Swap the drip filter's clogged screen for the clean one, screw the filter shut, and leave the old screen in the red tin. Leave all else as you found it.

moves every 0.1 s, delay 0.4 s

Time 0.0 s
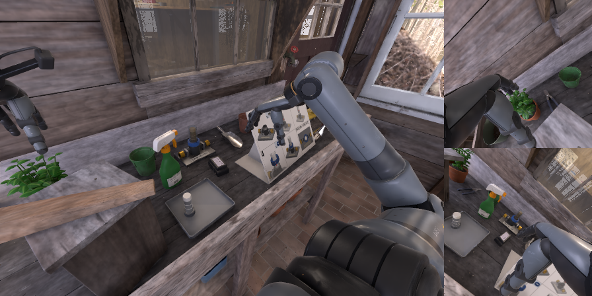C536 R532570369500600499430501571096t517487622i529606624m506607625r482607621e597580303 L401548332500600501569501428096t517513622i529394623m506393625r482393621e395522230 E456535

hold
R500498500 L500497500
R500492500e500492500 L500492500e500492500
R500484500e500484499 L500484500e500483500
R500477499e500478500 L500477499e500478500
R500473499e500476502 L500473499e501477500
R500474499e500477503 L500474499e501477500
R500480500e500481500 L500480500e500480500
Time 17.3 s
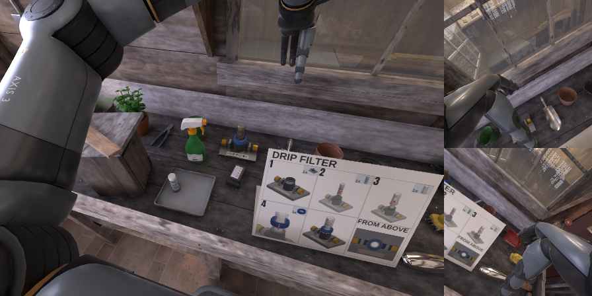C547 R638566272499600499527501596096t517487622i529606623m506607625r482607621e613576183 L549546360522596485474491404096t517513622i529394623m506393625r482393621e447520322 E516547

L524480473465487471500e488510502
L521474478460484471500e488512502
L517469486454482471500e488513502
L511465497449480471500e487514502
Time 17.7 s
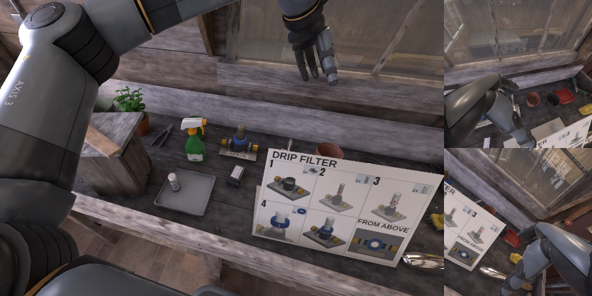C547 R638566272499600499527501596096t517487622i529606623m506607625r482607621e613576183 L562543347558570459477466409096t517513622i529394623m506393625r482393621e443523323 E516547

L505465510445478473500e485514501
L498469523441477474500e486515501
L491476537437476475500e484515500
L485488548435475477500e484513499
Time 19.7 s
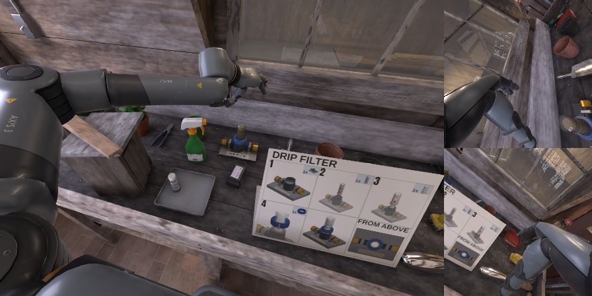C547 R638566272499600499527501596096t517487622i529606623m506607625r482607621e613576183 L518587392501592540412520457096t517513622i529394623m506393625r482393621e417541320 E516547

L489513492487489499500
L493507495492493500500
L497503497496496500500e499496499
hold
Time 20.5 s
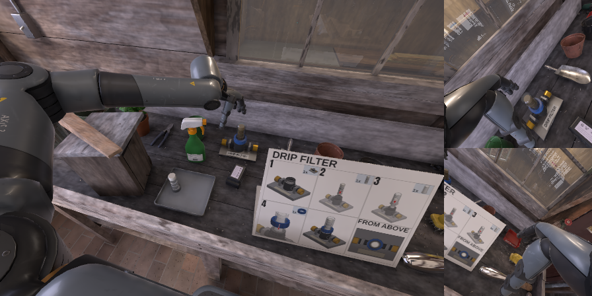C547 R638566272500600499527501596096t517487622i529606623m506607625r482607621e613576183 L508600384500600500436500423096t517513622i529394623m506393625r482393621e415539318 E516547

L521521524500518500500m500505500
L522527525501517500500t500496501i499506500m500505500r500505500
L516536518501517500500t500494501i499505500m500505500r500505500
L508542509501517499500t500494501i500502500m500501500
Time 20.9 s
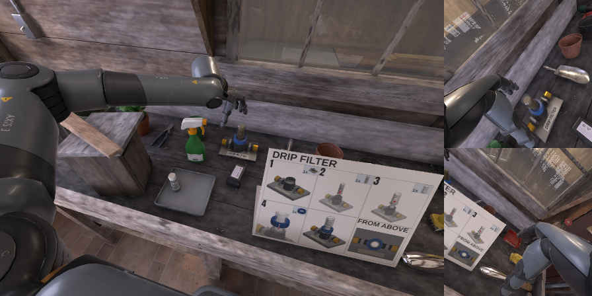C547 R638566272500600499527501596096t517487622i529606623m506607625r482607621e613576183 L512603388500600500428499431096t517511623i529396624m506395625r482396621e420541321 E516547

L502544503501517499500t500484502i500506502m500504501
L499543501501517500500t500498500i500503500m500501500r500501500
L498535501501517501500t500493501i500507501m500504500
L499528501501517500500t500507499i500497499m500501500
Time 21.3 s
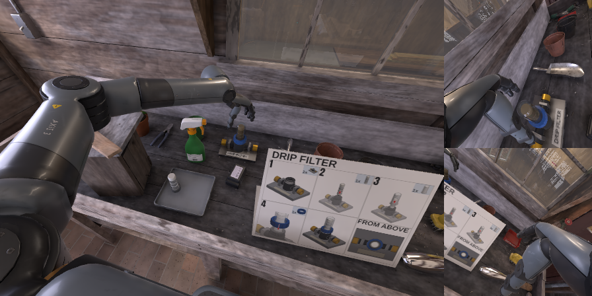C547 R637566272499600499527501596096t517487622i529606623m506607625r482607621e612576183 L518618395500600499412500452086t517504624i528402625m506401625r483402621e432551325 E516547

L500519501501517500500
L500513500500517500500m500499500
L499511498500511501500
hold
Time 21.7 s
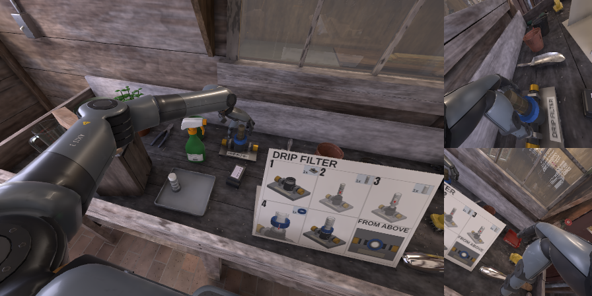C547 R638566272500600499527501596096t517487622i529606623m506607625r482607621e613576183 L519634395501600500402501480078t517499625i528406625m506404625r483403621e440563325 E516547

hold
hold
L498505498
L499500498e495494501
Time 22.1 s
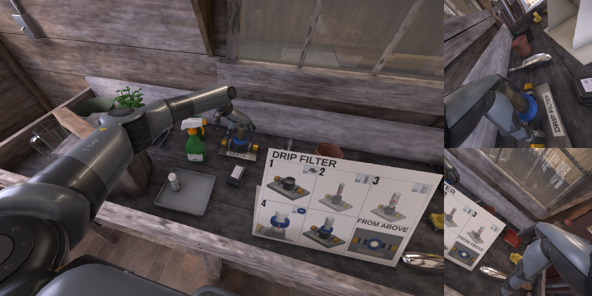C547 R638566272500600499527501596096t517487622i529606623m506607625r482607621e613576183 L519635396502600500400502492084t517503624i528403625m506403625r483403621e447566326 E516547

L501500496
L502501494
L502503495
L501506498
L500507499
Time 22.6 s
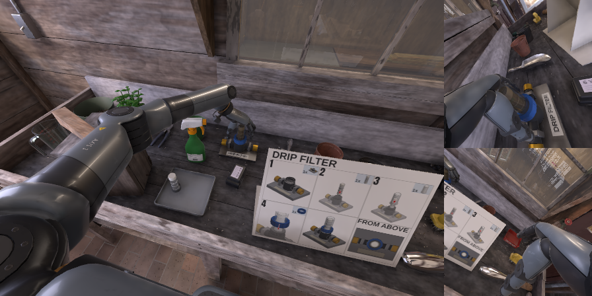C547 R638566272499600499527501596096t517487622i529606623m506607625r482607621e613576183 L519634395501600499400501492084t517503624i528403625m506403625r483403621e445564325 E516547

hold
hold
hold
Lt500496500i499506500m500505500r501506500
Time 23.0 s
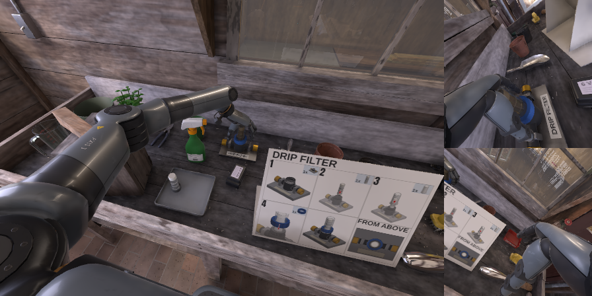C547 R638566272500600499527501596096t517487622i529606623m506607625r482607621e613576183 L520635394501600500400501493084t517503624i528403625m506403625r483403621e445565326 E516547

Lt500490500i499511500m500511500r501511500
Lt500490500i499512500m500512500r501512500
Lt500491500i499511500m500512500r501512500
Lt500491500i499512500m500512500r501512500
Lt500491500i500505500m500505500r500505500
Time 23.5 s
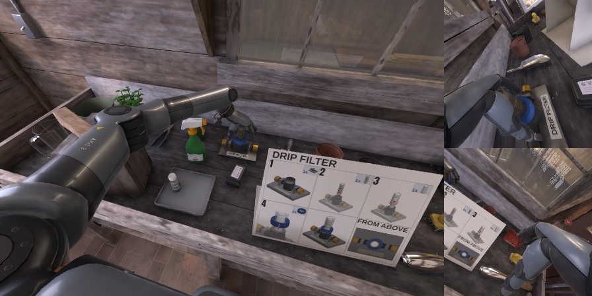C547 R638566272500600499527501596096t517487622i529606623m506607625r482607621e613576184 L520635394501600500400501493074t517499624i528409625m506408625r483408621e445565326 E516547

Lt500491500i500505500m500505500r500505500
L499505501t500500499i500502500m500501500r500505500
Lt500496499i500505499m500502499
Lt501490499i499508499m500503499
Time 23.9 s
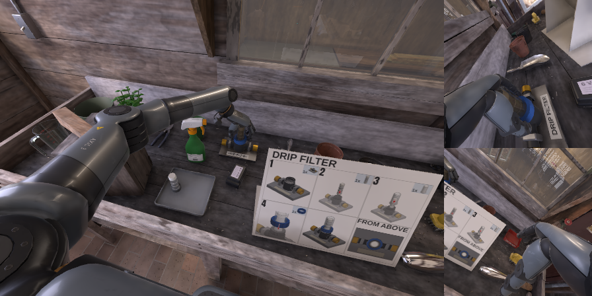C547 R638566272500600499527501596096t517487622i529606623m506607625r482607621e613576184 L520635394501600500400501493052t517489624i526421625m506421625r485422621e445565326 E516547

hold
Lt501487499i499510499m500506499r500503500
Lt501487499
Lr500503500
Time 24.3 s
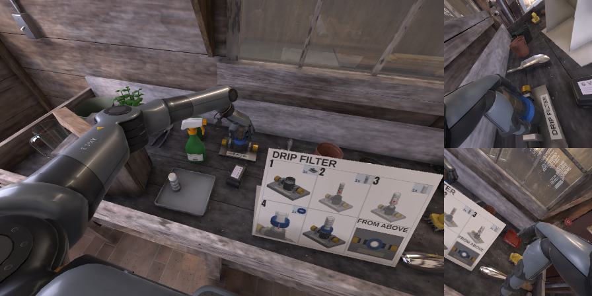C547 R638566272500600499527501596096t517487622i529606623m506607625r482607621e613576184 L520635394501600501400501493049t517488624i526422625m506423625r485427621e445565326 E516547

hold
L498504500499499502500t501479497i499513498m500507499
L497502500499497502500t501476496i499515497m500508498
L498500500499490501500t502475496i499516497m500509498r500501500e487491500
L498500500500479501500i499517497
L498500500500471501500t505476496i499516497
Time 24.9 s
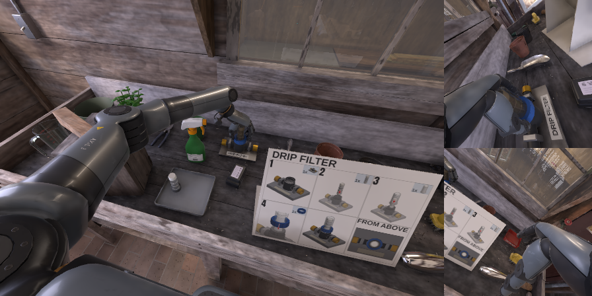C547 R638566272500600499527501596096t517487622i529606623m506607625r482607621e613576184 L520635394501600500400501492048t517488624i526423625m506424625r485430621e445565326 E516547

L498500499499469501500t505477496i499515497e486476501
L499501498499469500500t505479497e489483500
L499501497499470500500t504480497i499514498m500509498e488501497
R499500500 L499501497499471500500t504481497e489518495
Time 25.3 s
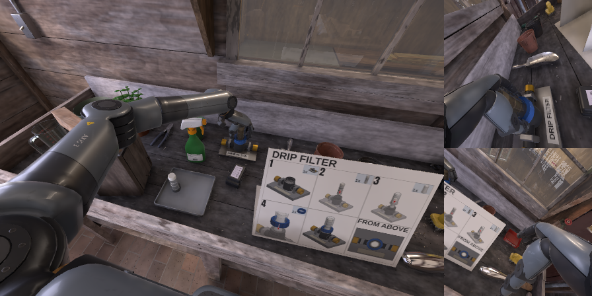C547 R638566272499600499527501596096t517487622i529606623m506607625r482607621e613576183 L519634394500600501408500460047t515487624i526423625m506423625r485431621e437559326 E516547

L500501497499467500500m500509498e495531494
L500501497499456500500t505482498i499514498e504535494
L500501497499448500500t505483498
L501501497499445500500t505484498i499513498m500509498
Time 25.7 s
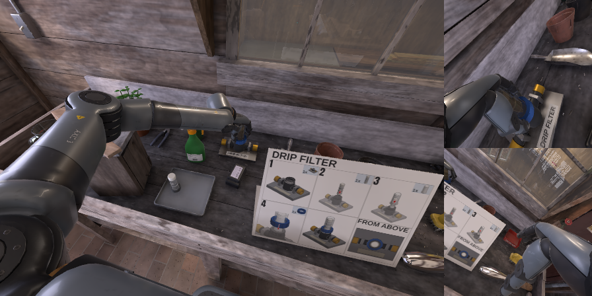C547 R637566272499600499527501596096t517487622i529606623m506607625r482607621e613576183 L519634394500600501430500429048t515487624i526423625m506423625r485431621e433558325 E516547

L501501497499445500500t504485498m500508498e541513501
L501501498499444500500
R500500499 L502502498499445500500
L502502499499447500500t502483498i499514498e564502491
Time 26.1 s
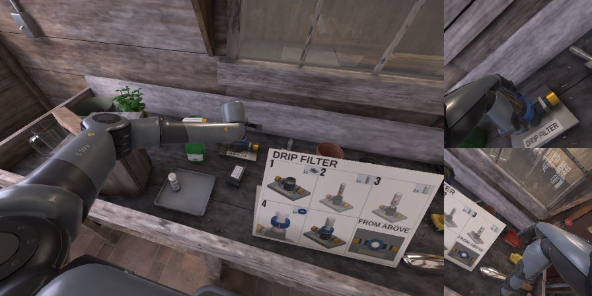C547 R637566272500600499527501596096t517487622i529606623m506607625r482607621e613576183 L519634394500600500494500400048t517487624i526422625m506423625r485431621e439570323 E516547

L503503498499454500500e563491490
L502502498500473500500t503482497m500508498
L502502498500490500500
hold
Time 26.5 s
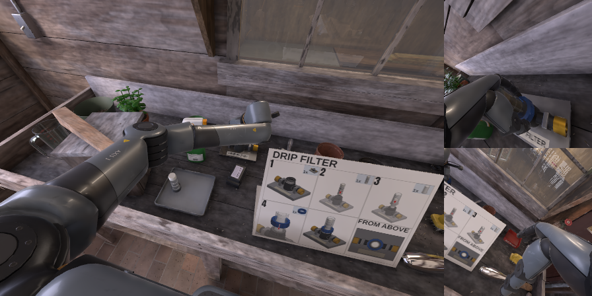C547 R638566272500600499527501596096t517487622i529606623m506607625r482607621e613576183 L519634394500600500568500427048t517487624i526423625m506423625r485431621e463573322 E516547

Li499514497
Lt502487499i499510499m500506499
L503502499500501499500t500496500i500503500m500502500
Lt500501500i500499500m500499500r500499500
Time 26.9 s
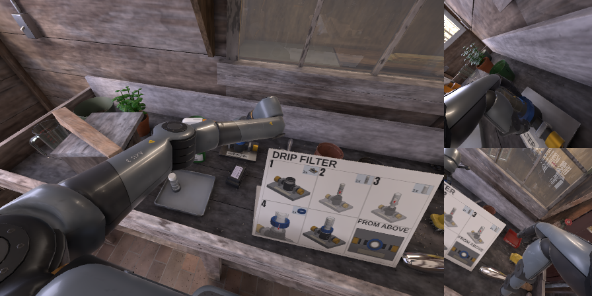C547 R638566272500600499527501596096t517487622i529606623m506607625r482607621e613576183 L519634394499600500584501446048t517487623i526422625m506423625r485431621e473571320 E516547

L503502499500501499500t500501500i500499500m500499500r500498500
Lt500502500i500499500m500498500r500497500
L502502499500503499500t500503500i500499500m500498500r500497500
L502502499500509499500t500506500i501494500m500494500r499492500
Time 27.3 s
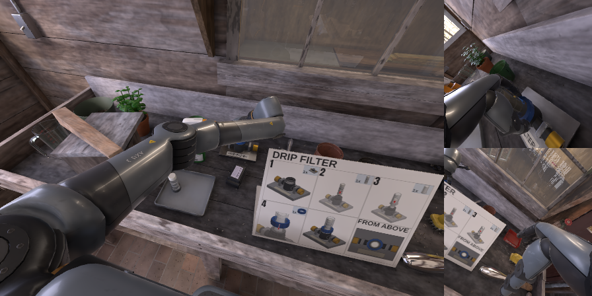C547 R638566272500600499527501596096t517487622i529606623m506607625r482607621e613576183 L519634394499600500584501446051t517488624i527420625m506422625r485431621e473571320 E516547

L501502499500527500500t500509500i501488499m500487499r498483500e463508507
L500501499500545500500i501489499m500486499r498482500
L499501499500553499500t500504500i500495500m500494500
L499501499501555499500e441494504
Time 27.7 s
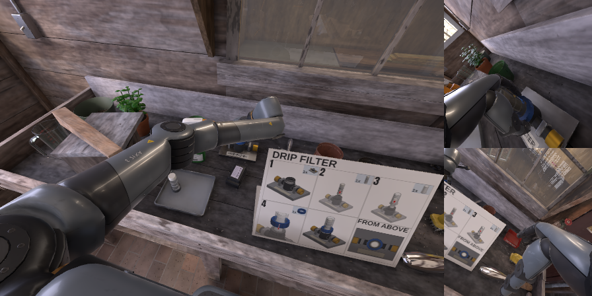C547 R638566272499600499527501596096t517487622i529606623m506607625r482607621e613576183 L519634394500600500581500441057t517491624i527417625m506418625r485427621e470571321 E516547

L500502499501555500500i500502500m500502500
L500501499500554500500
L500501499500553500500m500501500e469485499
L500501499500551499500
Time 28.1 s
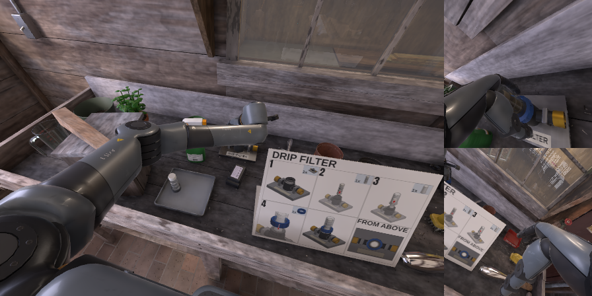C547 R638566272500600499527501596096t517487622i529606623m506607625r482607621e613576183 L520634394500600500521500402074t517498624i528408625m506407625r483409621e446572324 E516547

L500501500500544499500
L500501501500538500500
L500501501500535500500
L500501501500533500500
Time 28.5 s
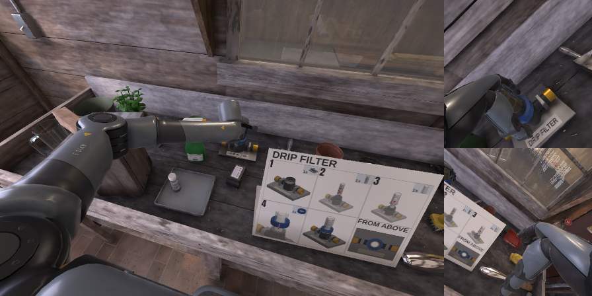C547 R638566272500600499527501596096t517487622i529606623m506607625r482607621e613576183 L519634393499600500446500416073t517498624i528409625m506409625r483409621e432566323 E516547

L500501501501533500500
L500501501501533501500e525515501
L500501500500525501500
L500501499500512500500
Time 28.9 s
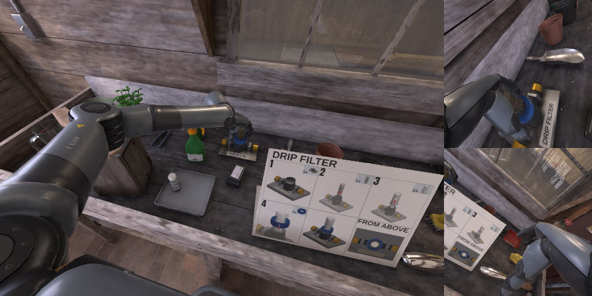C547 R637566272500600499527501596096t517487622i529606623m506607625r482607621e613576183 L519634394500600500408500461073t517498624i528409625m506409625r483409621e435562325 E516547

hold
hold
hold
Lt500497500i500504500m500503500r500503500
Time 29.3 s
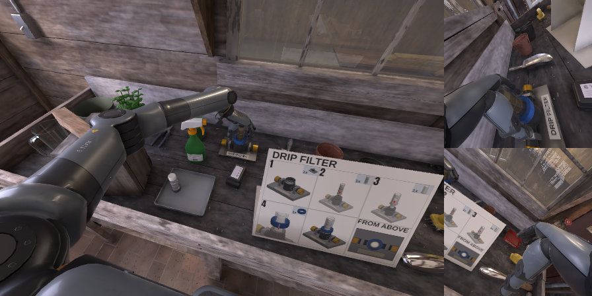C547 R637566272499600499527501596096t517487622i529606623m506607625r482607621e612576183 L519634394501600500401501490073t517498624i528409625m506409625r483409621e442567325 E516547

L500501500t500491500i499509500m500509500r501509500
Lt500488500i499512500m500512500r501512500
Lt500489500i499512500m500512500r501512500
Lt500491500i500505500m500505500r500505500
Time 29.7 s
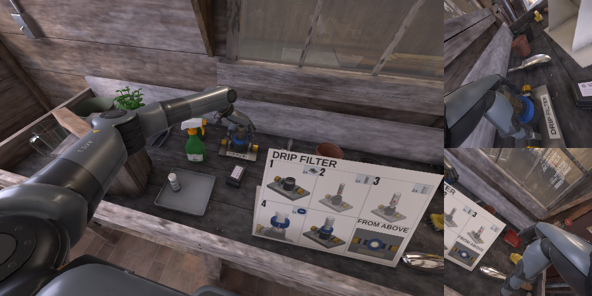C547 R638566272500600499527501596096t517487622i529606623m506607625r482607621e613576183 L519634394500600500401500490071t517497624i528410625m506409625r483409621e443567325 E516547

Lt500501500i500501500m500500499r500505500
Lt501496499i500503499m500501499
Lt501490499i500507499m500503499
L499501500500497500500t501487498i499508499m500504499
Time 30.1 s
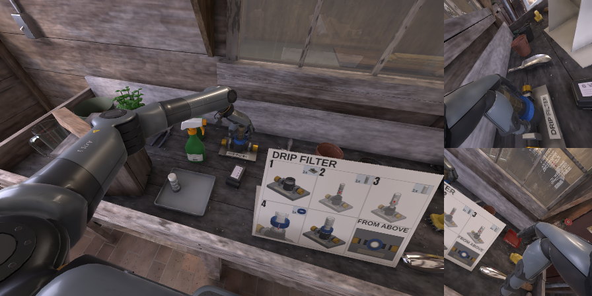C547 R637566272499600499527501596096t517487622i529606623m506607625r482607621e613576183 L519634393500600500401500489050t517487624i527420625m506421625r485422621e442567325 E516547

L499501500500484501500t501488499
L499500500500470501500t501486498i499510499m500507499r500503500
L499501499500465500500e475499496
L500501499500464499500e481512493
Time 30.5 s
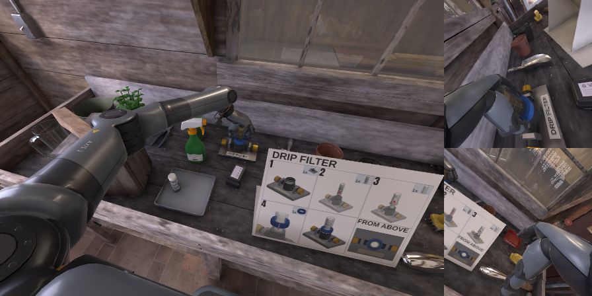C547 R637566272499600499527501596096t517487622i529606623m506607625r482607621e613576183 L519634393500600500401500488049t516486623i527421624m506420624r485425621e442567325 E516547

L500500499500463499500
L501500499500459500500
L501501499500455500500
L501501499500452500500t503487499
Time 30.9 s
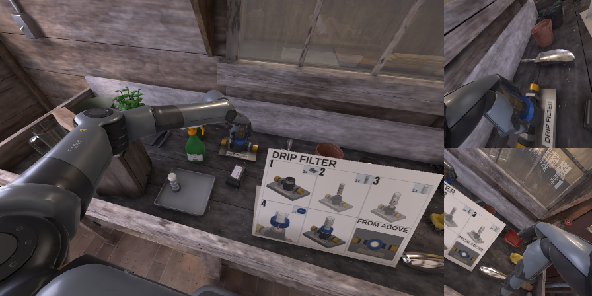C547 R637566272499600499527501596096t517487622i529606623m506607625r482607621e613576183 L519634394499600500418499443049t516486623i527421624m506420624r485428621e432567323 E516547

L501501499500452500500
L501501500499452500500
L501501500499452500500e541507501
L501501500500452501500
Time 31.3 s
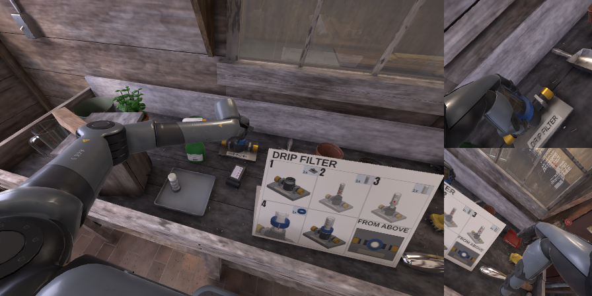C547 R638566272500600499527501596096t517487622i529606623m506607625r482607621e613576183 L519634393500600500469500405049t516486623i527421624m506420624r485428621e435574321 E516547

L501501500500452501500
L501502500499452500500
L501503500499455500500e562487491
L501502499499469501500
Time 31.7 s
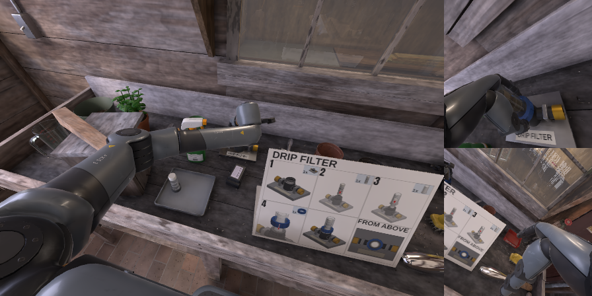C547 R638566272500600499527501596096t517487622i529606623m506607625r482607621e613576183 L519634394500600500538500408049t516486624i526421624m506421624r485428621e451578322 E516547

L501502499500487501500
hold
hold
Lt502488499i499508500m500505500
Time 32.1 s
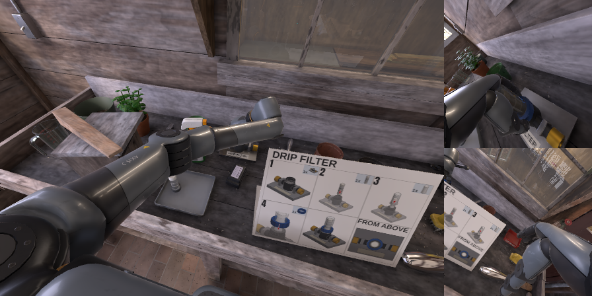C547 R637566272500600499527501596096t517487622i529606623m506607625r482607621e612576183 L519633394500600500585500447049t516486624i526421624m506421624r485428621e474574318 E516547

L501502500t501495500i500503500m500502500
Lt499500500i500500499m500499500
L501502500500501499500t500501500i500499500r500499500
L501502500500503499500t500502500i500498500m500498500r500497500
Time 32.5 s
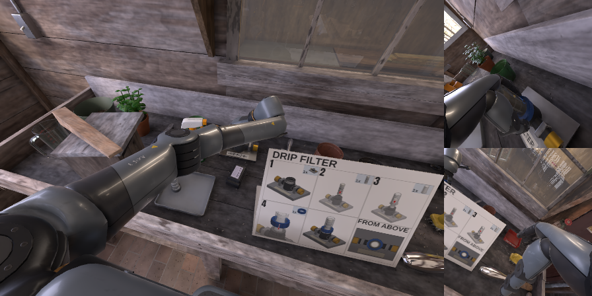C547 R638566272500600499527501596096t517487622i529606623m506607625r482607621e613576183 L520633394499600500585501448049t517486624i526421625m506421624r485428621e475574318 E516547

L500502500499507499500t500503500i500498500m500498500r500496500
L500501500499524499500t500505500i500496500m500496500r499494500
L500501500500542500500t500509500i501491500m500490500r499486500
L498500499501551499500i501491500m500490500r499485500
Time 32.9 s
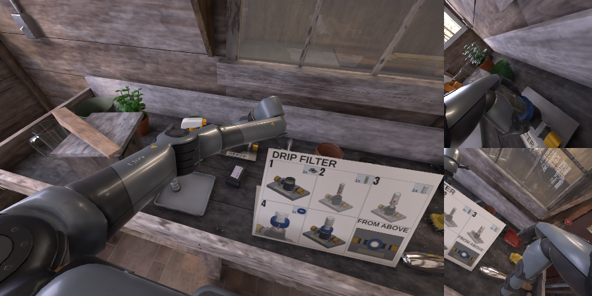C547 R638566272499600499527501596096t517487622i529606623m506607625r482607621e613576183 L520634394500600501584501446053t516488624i527419625m506419625r485427621e474574318 E516547

L498500499500554499500i500495500m500494500
L499501499500555500500m500499500
L500500499500556500500t501501500
L500500499500556499500
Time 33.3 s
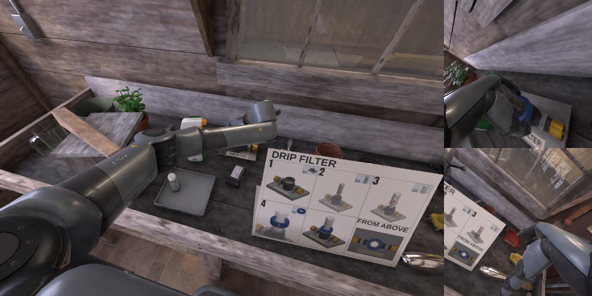C547 R638566272499600499527501596096t517487622i529606623m506607625r482607621e613576183 L519634393500600500537500407071t516496624i528409625m506409625r484411621e454577322 E516547

L500501500500554499500e474482501
L499500501500548499500
L499501501500540499500
L500500502500537500500
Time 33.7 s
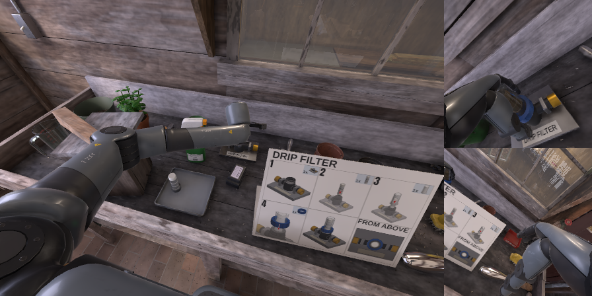C547 R638566272499600499527501596096t517487622i529606623m506607625r482607621e613576183 L519634393499600500467500406073t517498624i528409625m506409625r483409621e434574321 E516547

L499500502500536500500
L500501501500536500500
L500501501500535500500
L501501500500523500500
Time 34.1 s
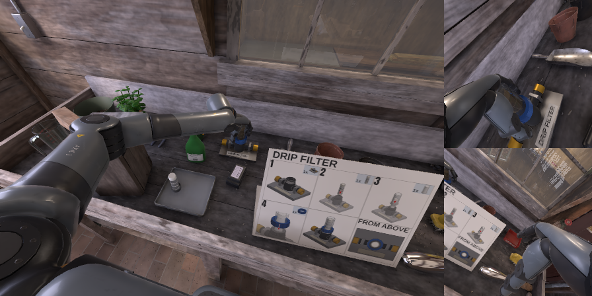C547 R638566272500600499527501596096t517487622i529606623m506607625r482607621e613576183 L519634393499600500416499445073t517498624i528409625m506409625r483409621e432567323 E516547

L501501499500509500500
hold
hold
Lt500498500i500503500m500502500r500502500
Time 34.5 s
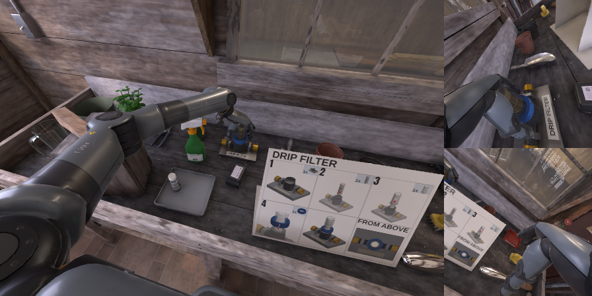C547 R637566272500600499527501596096t517487622i529606623m506607625r482607621e613576183 L519634393500600499401500489073t517498624i528409625m506409625r483409621e442568324 E516547

Lt500492500i499508500m500508500r501507500
Lt500488500i499512500m500512500r501511500
Lt500489500i499512500m500512500r501512500
Lt500490500i500505500m500505500r500505500
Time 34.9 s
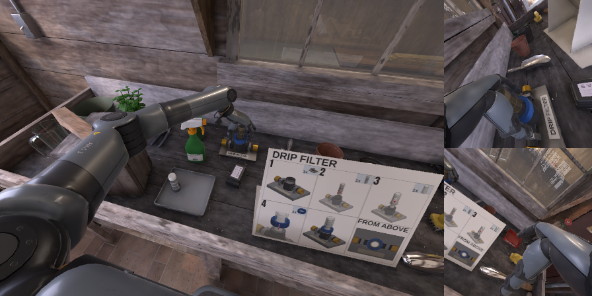C547 R638566272500600499527501596096t517487622i529606623m506607625r482607621e613576183 L519634393500600499401500490072t517498624i528410625m506409625r483409621e443568325 E516547

Lt500497500i500499500m500500499r500505500
Li500502500m500502500r500504500
Lt500493499i499507499m500504499
L499501501501498500500t501488498i499510499m500506499
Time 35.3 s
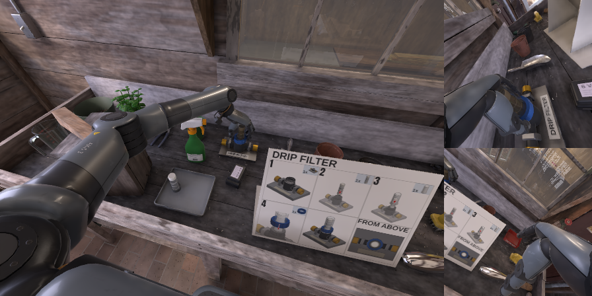C547 R637566272499600499527501596096t517487622i529606623m506607625r482607621e613576183 L519634393500600499401500490050t517487624i527421625m506420625r485422621e443568324 E516547

L499501501501486501500
L498500501500472501500t501486498i499510499m500507499r500503500
L498500500500465500500
L499500499500464499500
